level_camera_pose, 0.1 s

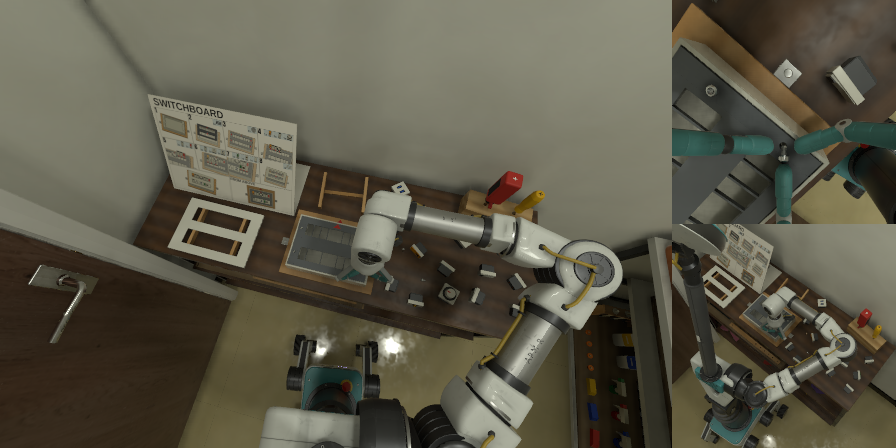R 72 827 172, 0 100 0, -4 0 -100, 21, tips 0 -17 168, 15 9 167, -15 8 167. Base. Camera 861, 0 93 36, 100 0 0
R518707293500600500496500400021t500500500i500500500m500500500 B500500500

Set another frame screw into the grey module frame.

R519707294500600500496500400021m501500500
